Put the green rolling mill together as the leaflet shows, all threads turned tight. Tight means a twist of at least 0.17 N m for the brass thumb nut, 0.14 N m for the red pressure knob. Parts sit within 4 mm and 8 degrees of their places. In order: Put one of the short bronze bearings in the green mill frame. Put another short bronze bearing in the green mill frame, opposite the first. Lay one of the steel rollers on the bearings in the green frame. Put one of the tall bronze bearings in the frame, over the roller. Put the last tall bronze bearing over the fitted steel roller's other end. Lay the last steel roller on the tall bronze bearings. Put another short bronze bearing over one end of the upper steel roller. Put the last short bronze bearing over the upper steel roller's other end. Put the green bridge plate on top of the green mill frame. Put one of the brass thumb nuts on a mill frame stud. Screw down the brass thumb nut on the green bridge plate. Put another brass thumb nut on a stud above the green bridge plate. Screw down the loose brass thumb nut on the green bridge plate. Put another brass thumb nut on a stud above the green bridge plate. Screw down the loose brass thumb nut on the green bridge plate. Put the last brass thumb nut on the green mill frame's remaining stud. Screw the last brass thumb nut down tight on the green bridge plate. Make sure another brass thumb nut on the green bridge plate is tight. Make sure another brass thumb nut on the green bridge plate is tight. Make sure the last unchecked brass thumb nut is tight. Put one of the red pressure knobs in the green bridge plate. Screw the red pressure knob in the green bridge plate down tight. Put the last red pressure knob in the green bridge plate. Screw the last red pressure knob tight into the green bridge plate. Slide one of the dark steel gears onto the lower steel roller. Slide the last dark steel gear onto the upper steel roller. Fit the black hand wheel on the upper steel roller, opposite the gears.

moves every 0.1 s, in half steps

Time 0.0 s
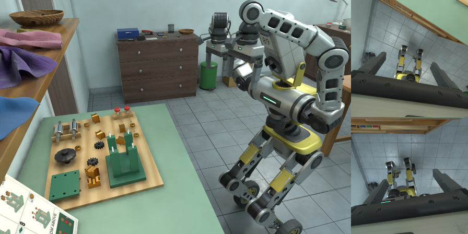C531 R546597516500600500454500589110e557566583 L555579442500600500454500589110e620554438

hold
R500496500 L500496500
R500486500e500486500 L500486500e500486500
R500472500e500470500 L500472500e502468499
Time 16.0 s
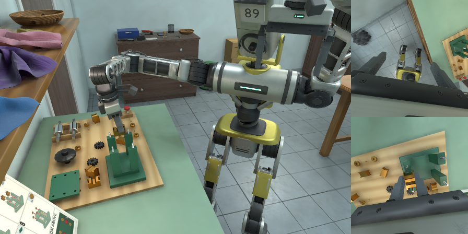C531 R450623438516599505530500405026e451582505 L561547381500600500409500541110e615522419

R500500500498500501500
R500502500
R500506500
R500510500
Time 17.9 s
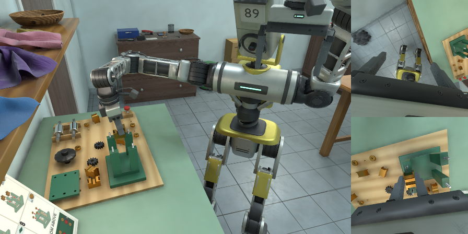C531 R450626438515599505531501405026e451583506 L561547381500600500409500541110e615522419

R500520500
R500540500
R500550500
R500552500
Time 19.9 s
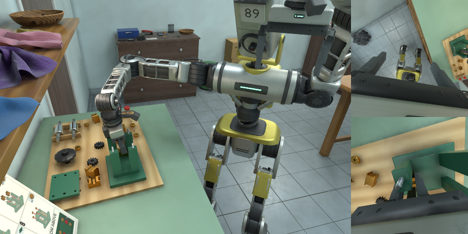C531 R449648438515599505531500405026e451587506 L561547381500600500409500541110e615522419

R500500500500500500510
R500500500500500500507
hold
hold
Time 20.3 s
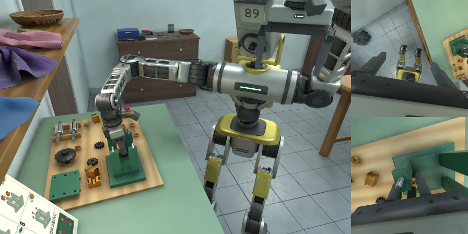C531 R449648438515599505531500405033e451587506 L561547381500600500409500541110e615522419

R500494500
R500476500
R500454500501500502500
R503440501
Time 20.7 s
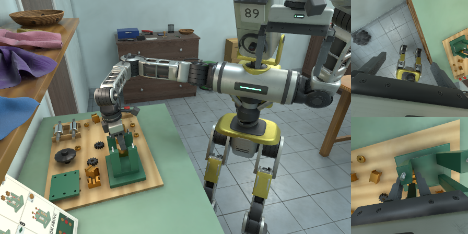C531 R449641438514599506531501405033e451586507 L561547381500600500409500541110e615522419

R502432499
R499430498
R496432493
R483440473
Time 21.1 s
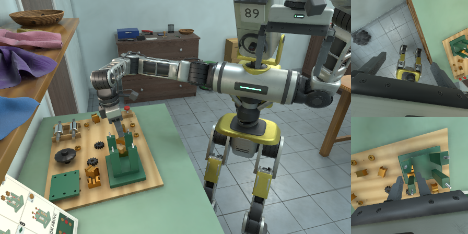C531 R449626437514599505531501405033e451584505 L561547381500600500409500541110e615522419

R467454445500498500503
R450482418e498466412
R439512404500496500500e504472395
R439542404500496500500e511490391
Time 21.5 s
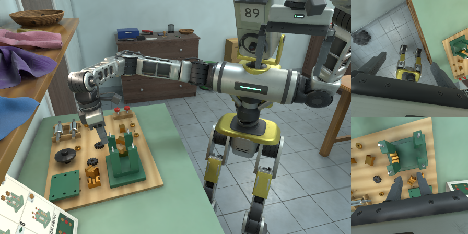C531 R437624419515599506533501406036e451577487 L561547381500600500409500541110e615521419

R447570417
R462596441498498501500
R475606463498496501500
R488590484
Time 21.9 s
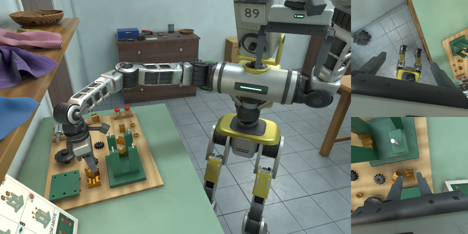C531 R431641408516599506535500406036e454583469 L561547381500600500409500541110e615522419

R498564497
R501532502
hold
hold
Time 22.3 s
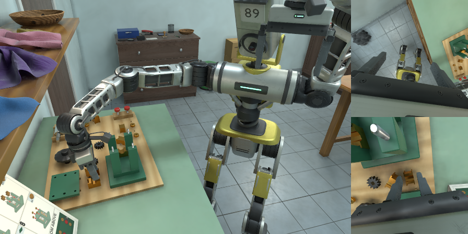C531 R430649407515599506535500406036e454586468 L561547381500600500409500541110e615522419

R500500500500504500500
R499498498502522503500
R496496498504544507500
R495496496506562510500
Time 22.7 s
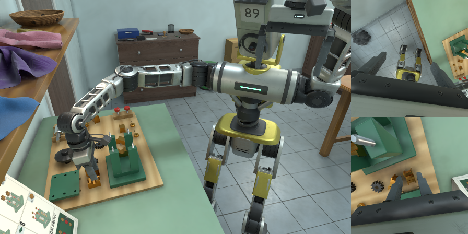C531 R430649407513599505512503401036e453586469 L561547381500600500409500541110e615522419

R497498495505576511500
R497500495506590513500
R495500496506600513500e500488507
R496500493503598512500
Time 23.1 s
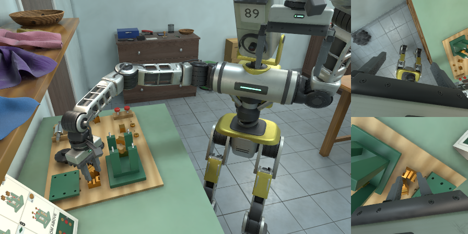C531 R429649405506600502445505416036e453584470 L561547381500600500409500541110e615522419

R496500493499590510500
R497500495498578508500
R498502497500564507519
R499510498500544504500
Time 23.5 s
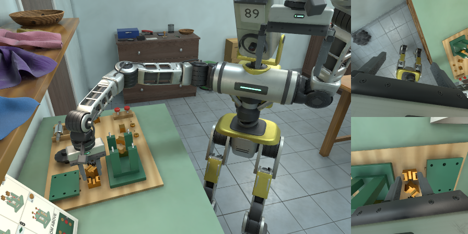C531 R428649404500600500410500457054e453583471 L561547381500600500409500541110e615522419

R499516498499524503500
R498512501500510500500
hold
R500500500
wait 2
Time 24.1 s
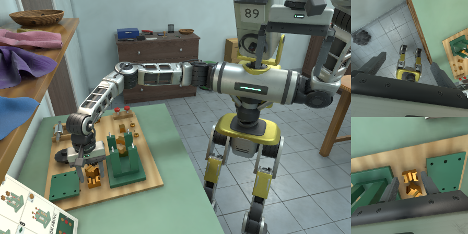C531 R428651404500600500407500464055e453584471 L561547381500600500409500541110e615522419

hold
R500516500
R500532500
R500538500
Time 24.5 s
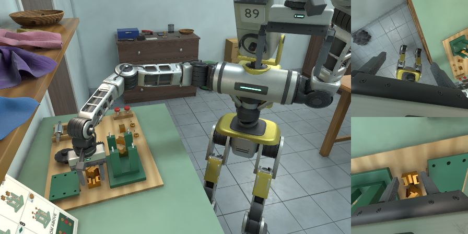C531 R428656404500600500407500464055e453585471 L561547381500600500409500541110e615522419

R500532500
R500520500
R500506500500502500460
R500500500500502500460
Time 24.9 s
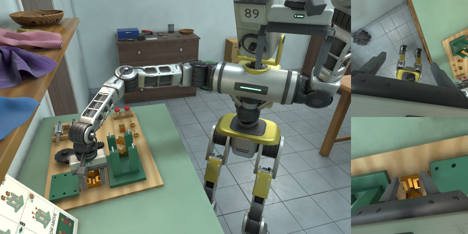C531 R428659404500600500406500465055e453587470 L561547381500600500409500541110e615522419

R500498500500500500460
hold
R500500500
R500500500500500500460
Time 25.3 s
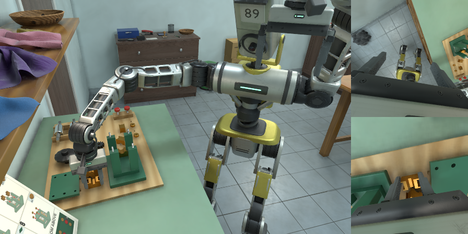C531 R428659404500600500407500465042e453587470 L561547381500600500409500541110e615522419

R500500500500500500490
R500500500500500500490
R500498500500500500490
R500484500
R500464500
R499438503
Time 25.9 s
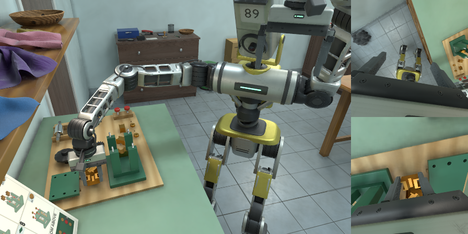C531 R428654405500600500407500464042e453586471 L561547381500600500409500541110e615522419

R499418510e499462517
R496402524
R494396544
R488414573
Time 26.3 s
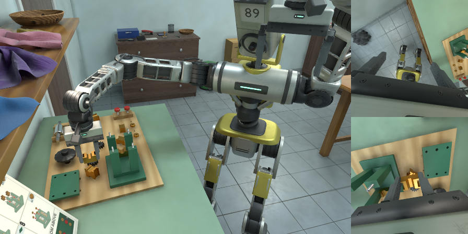C531 R427633412500600500407499464042e452578478 L561547381500600500409500541110e615521419

R482442598
R479476611
R479502616
R479522616
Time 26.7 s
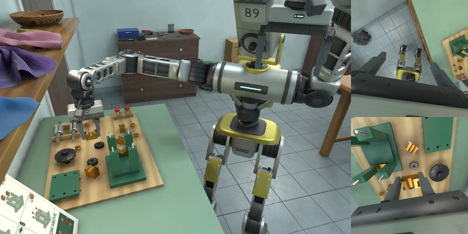C531 R422629436500600500407499464042e451580500 L561547381500600500409500541110e615521419

R478532614
R479540611
R480544610
R480548610
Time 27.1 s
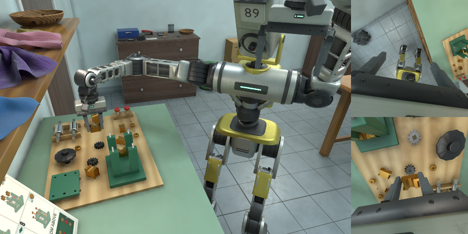C531 R418638461500600500407500464042e455591520 L561547381500600500409500541110e615521419

R480552606e537550569
R483562595e538548559
R486566581
R490558553
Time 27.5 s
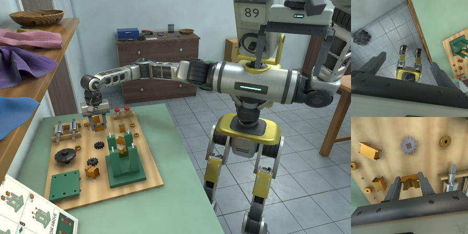C531 R414652481500600500407500465042e463600533 L561547381500600500409500541110e615521419

R496546524
R499532505
R500522500
R500510500
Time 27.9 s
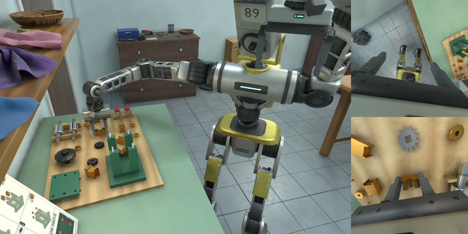C531 R414659482500600500407500464042e464601534 L561547381500600500409500541110e616521419

hold
hold
R500500500500500500513
hold
hold
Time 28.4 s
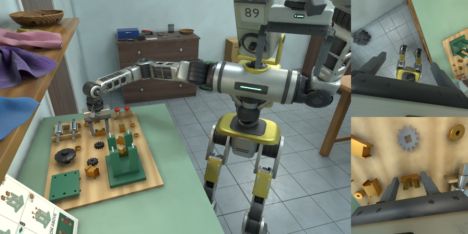C531 R414659483500600500407500464055e464601534 L561547381500600500409500541110e616521419

hold
R500496500
R500478500500496500500
R501462502499488498500
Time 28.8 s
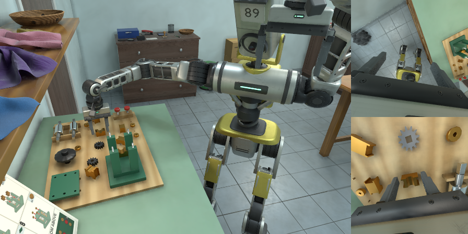C531 R414656483500600500408500462055e464601534 L561547381500600500409500541110e616521419

R499468503501456495500e498500497
R499480505502420492500e491496489
R499486505500400488500e490492487
R499486505499392487500e489488486
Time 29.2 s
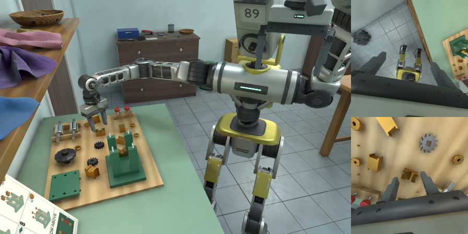C531 R414651484507600502447505415055e463600533 L561547381500600500409500541110e615522419

R499484505496392486500e493490488
R500484507494394487500e490490487
R499486505493406488500e490490487
R499492505493424488488e494496490
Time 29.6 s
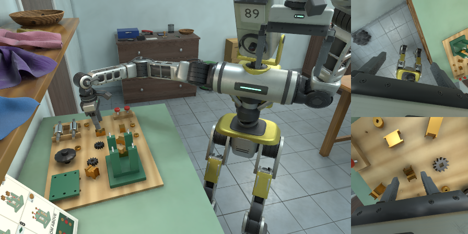C531 R414648485514599505519502402055e461597530 L561547381500600500409500541110e615522419

R502502503496452493500e497500495
R502514503498478497500
R501512502499492498500
hold
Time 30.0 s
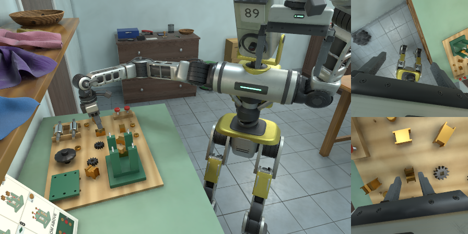C531 R414650486515599506536500407043e460597529 L561547381500600500409500541110e615522419

hold
hold
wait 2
R503516501
R504532502500502500500
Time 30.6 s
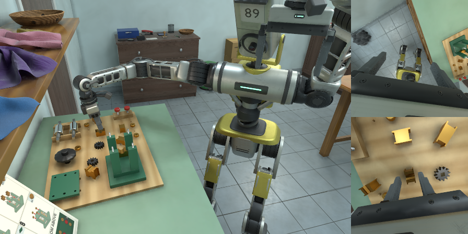C531 R414652486515599506535500406043e460597529 L561547381500600500409500541110e615522419

R504536502
R504530500500502500500
R503518501
R500506500500500500460
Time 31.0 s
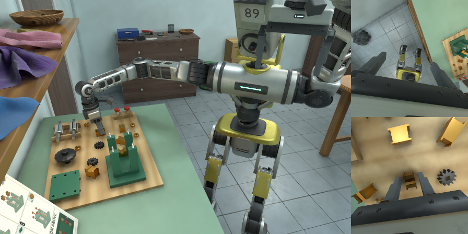C531 R415657486516599506534500406043e460597530 L561547381500600500409500541110e615522419

R500500500498500501460
R500500500498500501468
hold
R499496498
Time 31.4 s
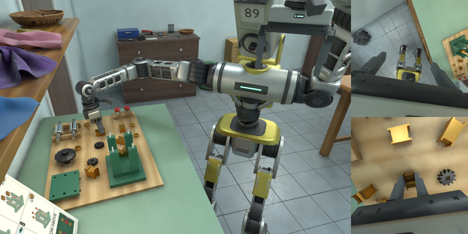C531 R415657486515599505534500406026e461598530 L561547381500600500409500541110e615522419

R503478493
R510456485
R524438462500502500500
R537426438
